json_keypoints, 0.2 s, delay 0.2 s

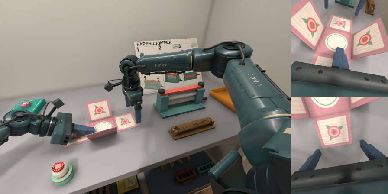R 496 -231 38, 0 1 -100, 99 -12 0, 110. L 506 -50 16, -12 -83 -55, -99 14 -1, 0. Base. Camera 104 -48 397, 71 -45 -55, -54 -84 0
{"right": {"points": [495.8, -232.1, 157.9, 431.8, -223.0, 37.8, 560.9, -238.8, 38.2]}, "left": {"points": [520.0, 49.1, 81.8, 496.2, -48.9, 16.1, 516.0, -51.8, 16.3]}, "base": [0.0, 0.0, 0.000]}

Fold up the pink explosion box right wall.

{"right": {"points": [488.3, -230.2, 139.5, 424.3, -219.0, 19.5, 552.5, -240.8, 19.5]}, "left": {"points": [520.1, 49.0, 79.6, 496.1, -48.6, 13.3, 515.8, -51.5, 13.4]}, "base": [0.0, 0.1, 0.000]}
